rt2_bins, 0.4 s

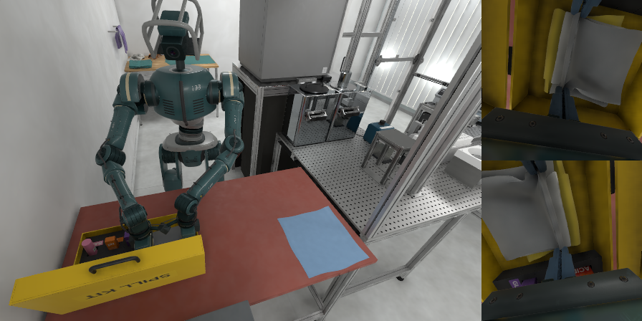R 592 -147 48, 6 6 -100, 99 14 6, 3. L 570 -14 52, 7 -8 -99, -99 -14 -6, 2. Base. Camera 1095 79 843, -78 15 -60, 17 99 4

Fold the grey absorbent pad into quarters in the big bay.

0 128 128 128 128 128 128 176 128 128 128 128 128 128 175 128 128 128
